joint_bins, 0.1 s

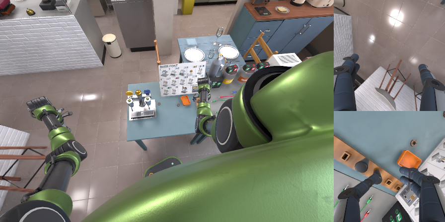R joints 36 17 67 -23 -97 -60, 457 -509 916, 21 10 -97, 89 39 23, 45, tips 0 -32 145, 12 30 146, -12 30 147. L joints 18 36 57 -13 -103 -16, 689 441 1045, 45 16 -88, -89 4 -45, 126, tips 0 75 145, 12 -74 147, -12 -74 147. Torso joints 831. Base. Head -27 63. Camera 92 -29 1816, 40 -20 -89, -45 -89 0

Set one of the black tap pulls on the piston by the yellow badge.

132 129 125 127 141 101 91 128 128 128 128 128 128 128 128 128 128 128 128 128 128 128 255 128 128 128 128 128 128 128 128 128 128 128 128 128 128 128
